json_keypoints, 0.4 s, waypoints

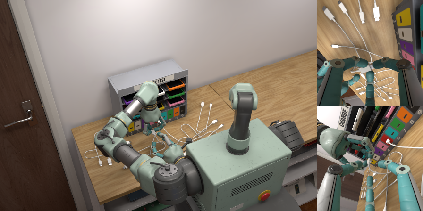R 463 68 96, 99 13 -1, -1 0 -100, 43, tips 0 -30 146, 26 15 146, -26 15 147. L 529 78 94, 0 0 -100, 99 14 0, 16, tips 0 16 132, 15 -6 133, -15 -8 133. Base. Camera -544 495 1253, 69 -30 -66, -42 -91 -3
{"right": {"points": [344.2, 52.5, 96.8, 463.3, 68.3, 127.8, 462.9, 68.5, 64.4], "thumb": [0.0, -29.6, 146.3], "index": [25.6, 15.0, 146.5], "middle": [-25.8, 14.9, 146.6]}, "left": {"points": [529.8, 78.1, 214.4, 547.5, 80.3, 94.3, 511.4, 75.2, 94.5], "thumb": [0.0, 15.6, 132.0], "index": [15.0, -5.9, 133.4], "middle": [-14.8, -8.3, 133.0]}, "base": [0.0, 0.0, 0.000]}

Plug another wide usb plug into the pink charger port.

{"right": {"points": [367.8, 72.0, 91.4, 487.4, 74.5, 119.6, 488.0, 74.3, 65.7], "thumb": [0.0, -25.6, 146.3], "index": [21.5, 12.0, 146.5], "middle": [-21.5, 11.7, 146.7]}, "left": {"points": [529.8, 78.1, 214.3, 539.9, 79.2, 94.3, 518.9, 76.2, 94.4], "thumb": [0.0, 15.2, 132.0], "index": [1.4, -6.3, 125.5], "middle": [-2.5, -4.9, 125.1]}, "base": [0.2, 0.0, 0.000]}
